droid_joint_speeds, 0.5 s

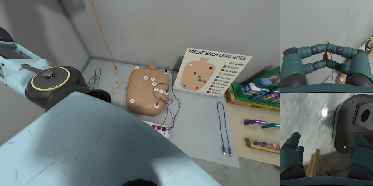R joints -43 7 0 58 -164 19 76, -52 -290 510, -5 0 -100, -5 100 0, 112, tips 19 -66 131, 19 66 131, -19 66 131, -19 -66 131. L joints 81 106 -30 79 124 -71 64, 384 582 1472, 96 -20 -18, -21 -98 0, 0, tips 19 5 108, 19 -5 109, -19 -5 105, -19 5 105. Torso joints 759. Base. Head 40 62. Camera 99 43 1440, 36 30 -88, 64 -77 0

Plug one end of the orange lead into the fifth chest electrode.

[0.00, 0.00, 0.00, 0.00, 0.00, 0.00, 0.00, 0.00, 0.000, 0.000, 0.000, 0.000, 0.000, 0.000, 0.000, 0.000, 0.000, 0.000, 0.000, 0.000, 0.00, 0.00, 0.00, 0.00, 0.00, 0.00, 0.00, 1.00, 0.000, 0.000, 0.000, 0.000, 0.000, 0.000, 0.000, 0.000, 0.000, 0.000, 0.000, 0.000, 0.000, 0.000, 0.000, 0.000, 0.00, 0.00]
